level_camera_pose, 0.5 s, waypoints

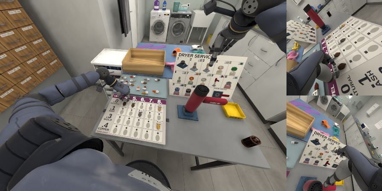R 306 208 407, 0 100 0, 46 0 89, 96, tips 15 -12 123, 21 106 124, 4 106 125, -13 107 122, -28 104 102. L -127 518 413, 0 100 -2, -99 1 15, 9, tips 15 -31 124, 16 -65 126, 6 -45 63, -10 -42 56, -22 -42 51. Base. Head 27 49. Camera 549, 0 75 66, 100 0 0
R577552352500600500546500589096t500500500i500500500m500500500r500500500l500500500 L468629353500600498401501515009t500500500i500500500m500500500r500500500l500500500 B500500500 E500500

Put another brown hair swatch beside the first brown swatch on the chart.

L468630353500600498401500515015t500505500i500495500r500501500
